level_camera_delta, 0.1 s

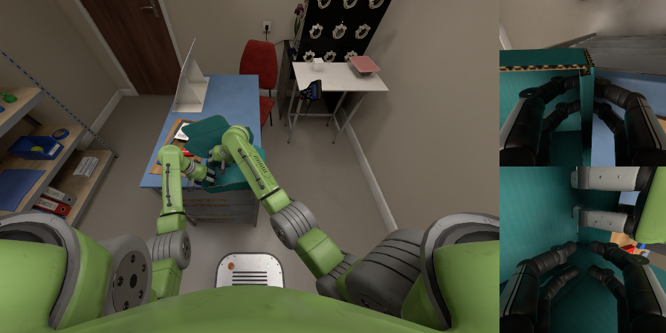R -147 630 428, -41 88 24, -91 -41 -5, 15, tips 19 -15 147, 18 15 147, -18 15 147, -18 -14 146. L -182 706 368, 38 92 9, -92 37 10, 2, tips 19 9 145, 18 -9 143, -18 -7 143, -18 11 145. Base. Head 0 57. Camera 1572, 0 84 54, 100 0 0

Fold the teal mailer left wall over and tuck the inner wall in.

R531496487496498500501t500500500i500500501m500500500r500499501 L502500499501501506498t499477487i500537473m500533477r500459468 B500500500
